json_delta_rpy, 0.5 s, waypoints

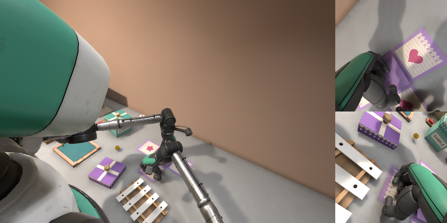R 404 56 1, -2 -13 -99, 8 99 -14, 17, tips 17 25 106, 17 70 108, 6 44 75, -10 40 66, -22 40 59. L 512 55 21, -56 2 -83, -83 2 56, 17, tips 17 -24 107, 17 -70 107, 6 -43 74, -10 -40 66, -21 -39 60. Base. Camera 53 -205 628, 73 42 -54, 53 -85 6

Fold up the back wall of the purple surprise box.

{"right": {"position": {"x": 0.5, "y": -1.1, "z": -7.8}, "rotation": {"roll": -1.2, "pitch": 0.2, "yaw": -0.2}, "grip": 0.23, "thumb": {"thumb_x": -0.1, "thumb_y": -0.1, "thumb_z": 0.0}, "index": {"index_x": -2.0, "index_y": 9.0, "index_z": 4.0}, "middle": {"middle_x": 0.5, "middle_y": 0.0, "middle_z": -0.1}, "ring": {"ring_x": -0.2, "ring_y": 0.0, "ring_z": 0.3}, "little": {"little_x": 0.6, "little_y": 0.2, "little_z": 0.1}}, "left": {"position": {"x": 1.4, "y": 0.8, "z": 34.3}, "rotation": {"roll": 0.0, "pitch": -2.0, "yaw": 0.0}, "thumb": {"thumb_x": 0.0, "thumb_y": -0.5, "thumb_z": 0.0}, "index": {"index_x": 0.0, "index_y": -0.5, "index_z": 0.9}, "middle": {"middle_x": 0.0, "middle_y": -0.9, "middle_z": 0.3}, "ring": {"ring_x": 0.0, "ring_y": 0.0, "ring_z": 0.1}, "little": {"little_x": 0.4, "little_y": 0.0, "little_z": 0.3}}, "base": {"forward": -0.2, "left": 0.0, "turn_left": 0.0}}
